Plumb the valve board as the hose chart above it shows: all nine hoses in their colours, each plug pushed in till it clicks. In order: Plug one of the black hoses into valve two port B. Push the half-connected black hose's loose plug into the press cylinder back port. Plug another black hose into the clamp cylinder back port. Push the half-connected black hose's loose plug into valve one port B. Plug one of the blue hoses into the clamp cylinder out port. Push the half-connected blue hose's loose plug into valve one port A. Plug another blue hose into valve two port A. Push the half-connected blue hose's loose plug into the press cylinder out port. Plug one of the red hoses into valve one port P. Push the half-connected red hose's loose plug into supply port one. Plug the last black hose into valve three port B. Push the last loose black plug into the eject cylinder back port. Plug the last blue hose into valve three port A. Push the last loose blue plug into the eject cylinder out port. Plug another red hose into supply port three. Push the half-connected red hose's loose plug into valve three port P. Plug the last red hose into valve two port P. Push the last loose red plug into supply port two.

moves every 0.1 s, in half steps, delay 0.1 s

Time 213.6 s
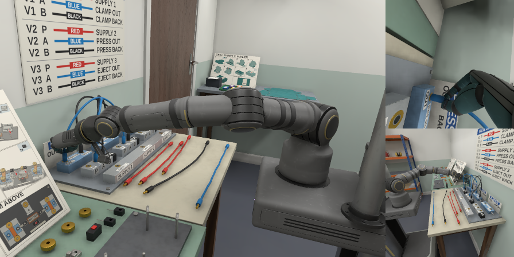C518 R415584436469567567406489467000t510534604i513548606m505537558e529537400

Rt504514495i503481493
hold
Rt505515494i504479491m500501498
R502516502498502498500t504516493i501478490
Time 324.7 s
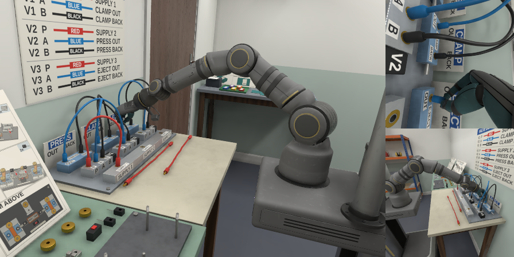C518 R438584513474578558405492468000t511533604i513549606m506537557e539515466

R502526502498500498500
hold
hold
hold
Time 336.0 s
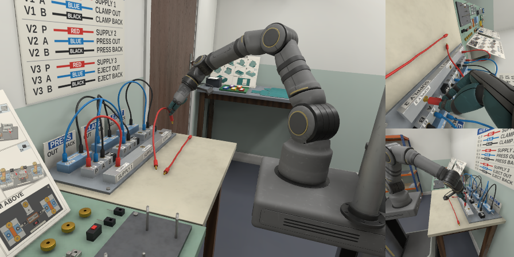C518 R484571511454584529459509409000t513530606i515544606m506537558e564499470

R472530501
R484518500495508508500
hold
hold
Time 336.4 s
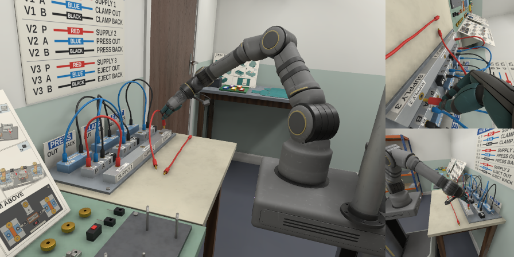C518 R478576511448580530448498415000t513530606i515544606m506537558e565502473

Rm500500499
Rm500500498
hold
hold
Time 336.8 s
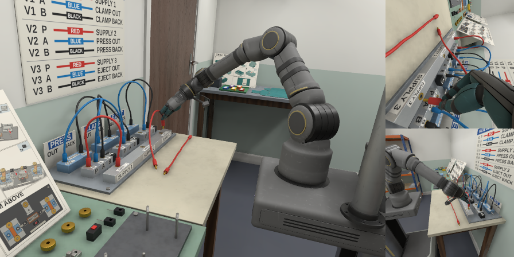C518 R478576511447580530448497415000t513530606i515544606m506537557e565502474

Rm500500499
hold
hold
hold
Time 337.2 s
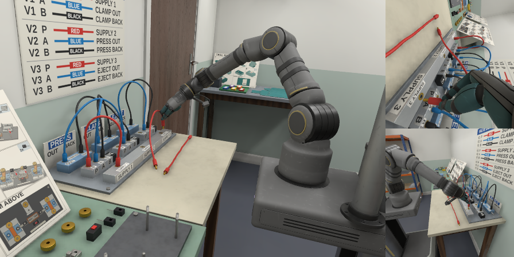C518 R478576511447580529448497415000t513530606i515544606m506537556e565502474

hold
hold
hold
hold
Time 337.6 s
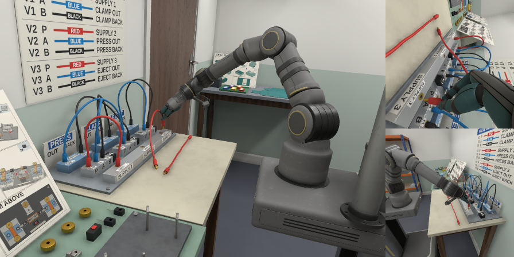C518 R478576511448580529448497415000t513530606i515544606m506537556e565502474

hold
R500500498
R499508494
R495516489
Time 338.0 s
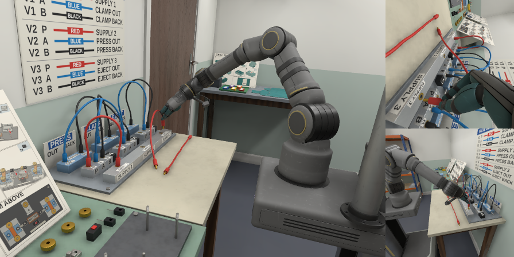C518 R478576511448580529448497415000t513530606i515544606m506537556e565502474

R493520491
R492516495
R492512497
R490510499
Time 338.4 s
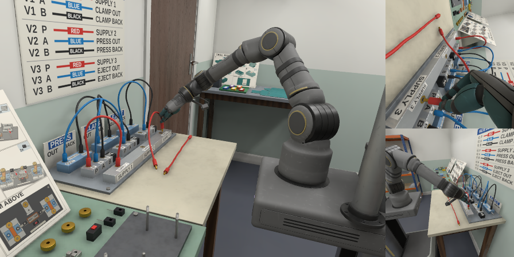C518 R477579510448580529448497415000t513530606i515544606m506537556e564503474

R488508499
R490508501
R494508499
R500506500
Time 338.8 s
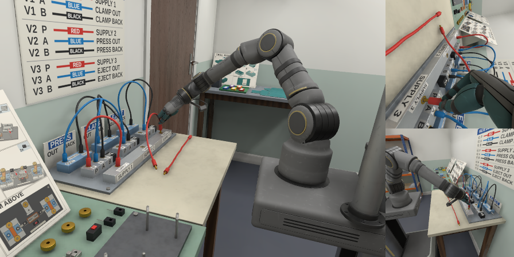C518 R475580510448580529448497415000t513530606i515544606m506537556e563504475

R502504500
hold
hold
Rm500500501
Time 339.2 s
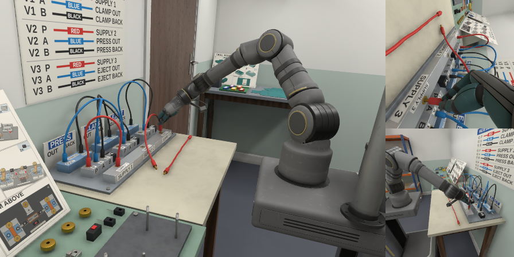C518 R475581510447580530448497415000t513530606i515544606m506537556e563504475

hold
hold
R504508504495500506500m500500501
R507514507491500509500
R509518509491500509500m500500501
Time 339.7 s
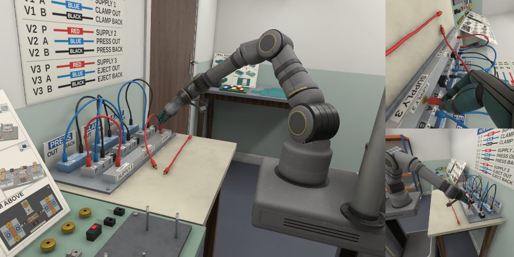C518 R475581510447580529448496415000t513530606i515544606m506537557e563504476

R507522507
R506522505
R504526502t502511497
R502528504m500500501
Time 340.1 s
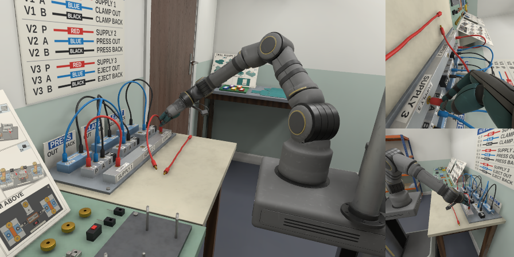C518 R477583511444578526448491415000t510531605i515544606m506537557e565506478

R502530504
hold
hold
hold
